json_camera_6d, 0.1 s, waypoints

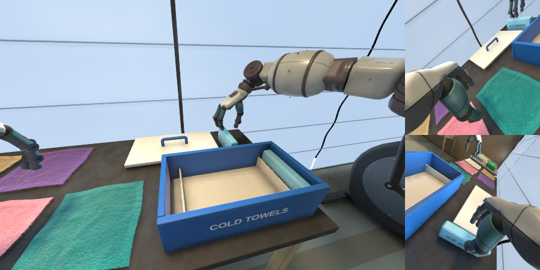R 127 -46 652, 1 88 47, -97 12 -19, 52, tips 21 22 153, 30 94 155, 6 94 154. L -418 89 286, 0 88 48, -8 48 -88, 70, tips 21 -13 154, 30 -103 155, 6 -103 154. Base. Head -11 29. Camera 406, 0 -88 -48
{"right": {"position": [0.127, -0.046, 0.652], "rotation": [0.224, 0.453, -0.863, -0.974, 0.117, -0.192], "gripper": 0.052, "thumb": [0.021, 0.022, 0.153], "index": [0.030, 0.094, 0.155], "middle": [0.006, 0.094, 0.154]}, "left": {"position": [-0.418, 0.089, 0.286], "rotation": [0.997, 0.035, -0.070, -0.079, 0.477, -0.875], "gripper": 0.070, "thumb": [0.021, -0.013, 0.154], "index": [0.030, -0.103, 0.155], "middle": [0.006, -0.103, 0.154]}, "base": [0.000, 0.000, 0.000], "head": [-0.200, 0.499]}

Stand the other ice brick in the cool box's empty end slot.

{"right": {"position": [0.126, -0.015, 0.677], "rotation": [0.211, 0.458, -0.863, -0.977, 0.115, -0.177], "gripper": 0.052, "thumb": [0.022, 0.022, 0.153], "index": [0.030, 0.094, 0.154], "middle": [0.006, 0.094, 0.154]}, "left": {"position": [-0.417, 0.088, 0.286], "rotation": [0.998, 0.029, -0.059, -0.066, 0.477, -0.877], "gripper": 0.071, "thumb": [0.021, -0.012, 0.154], "index": [0.030, -0.102, 0.155], "middle": [0.006, -0.105, 0.154]}, "base": [0.000, 0.000, 0.000], "head": [-0.214, 0.499]}
